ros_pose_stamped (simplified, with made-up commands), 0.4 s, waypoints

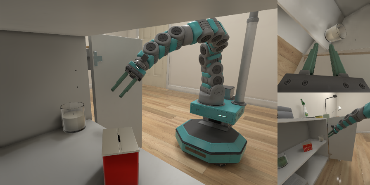R 764 -124 122, 77 -8 -63, 39 -72 57, 30. Camera 1140 355 273, -70 -67 -25, -69 72 0
pose: {position: {x: 0.7640, y: -0.1242, z: 0.1220}, orientation: {x: 0.845, y: 0.321, z: 0.381, w: 0.194}}
gripper: {position: 0.0300}

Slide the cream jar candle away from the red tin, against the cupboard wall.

pose: {position: {x: 0.7472, y: -0.1209, z: 0.1338}, orientation: {x: 0.847, y: 0.322, z: 0.376, w: 0.194}}
gripper: {position: 0.0800}
